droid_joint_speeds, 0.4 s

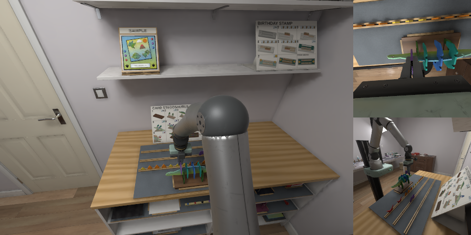R joints -6 26 2 112 -1 43 8, 506 60 985, 0 0 -100, 0 -100 0, 3. Torso joints 571. Base. Camera 20 139 1603, 83 -10 -55, -12 -99 0

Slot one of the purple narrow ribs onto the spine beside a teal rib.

[0.00, 0.02, 0.00, 0.02, 0.00, -0.04, 0.01, 1.00, 0.000, 0.000, 0.000, 0.000]
